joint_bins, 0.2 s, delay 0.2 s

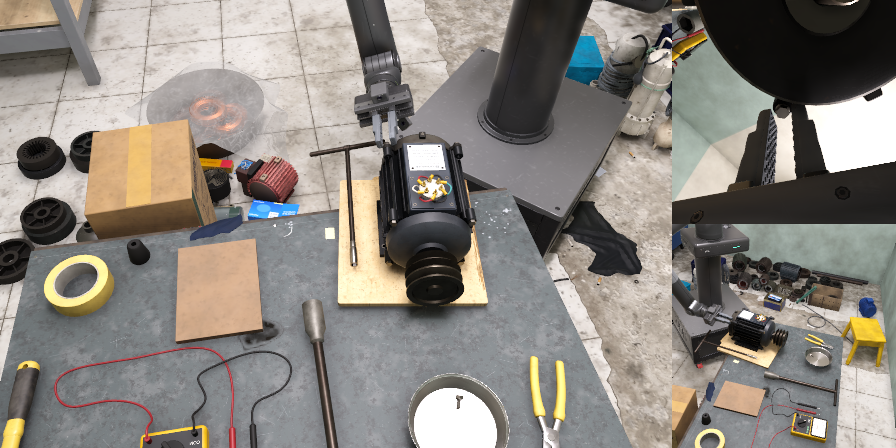R joints 62 94 19 105 -92 -70 0, 509 -94 162, 82 57 0, -55 78 31, 15. Camera 1180 293 871, -50 -38 -78, -59 81 -1

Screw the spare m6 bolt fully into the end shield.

128 128 128 128 128 127 139 17
